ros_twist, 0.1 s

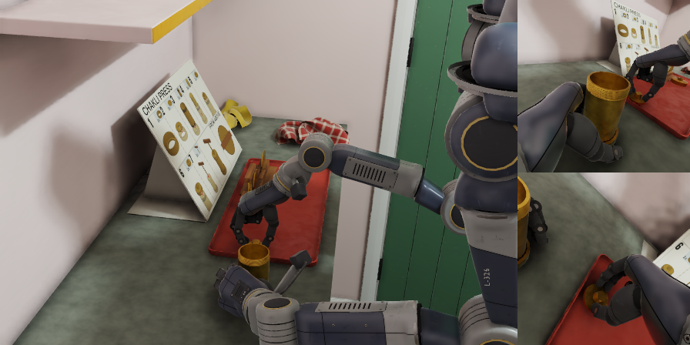R 484 -92 828, 0 0 -100, 97 24 0, 27, tips 15 26 125, 24 68 126, 6 68 125, -10 40 66, -21 39 59. L 429 51 825, 1 -79 -61, -96 17 -23, 76, tips 15 -1 124, 21 -93 125, 4 -92 125, -12 -93 122, -27 -93 108. Base. Camera 121 926 1511, 30 -85 -44, -94 -35 3

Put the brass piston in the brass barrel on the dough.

right_twist: {linear: {x: 0.000, y: 0.000, z: 0.000}, angular: {x: 0.00, y: 0.00, z: 0.00}}
right_gripper: {position: 0.008}
right_thumb: {thumb_x: 0.000, thumb_y: -0.026, thumb_z: -0.004}
right_index: {index_x: 0.001, index_y: 0.026, index_z: -0.004}
right_middle: {middle_x: 0.000, middle_y: 0.033, middle_z: -0.004}
right_ring: {ring_x: 0.000, ring_y: 0.000, ring_z: 0.000}
right_little: {little_x: 0.000, little_y: 0.000, little_z: 0.000}
left_twist: {linear: {x: 0.000, y: 0.000, z: 0.000}, angular: {x: 0.00, y: 0.00, z: 0.00}}
left_gripper: {position: 0.076}
left_thumb: {thumb_x: 0.000, thumb_y: 0.000, thumb_z: 0.000}
left_index: {index_x: 0.000, index_y: 0.000, index_z: 0.000}
left_middle: {middle_x: 0.000, middle_y: 0.000, middle_z: 0.000}
left_ring: {ring_x: 0.000, ring_y: 0.000, ring_z: 0.000}
left_little: {little_x: 0.000, little_y: 0.000, little_z: 0.000}
cmd_vel: {linear: {x: 0.000, y: 0.000}, angular: {z: 0.00}}
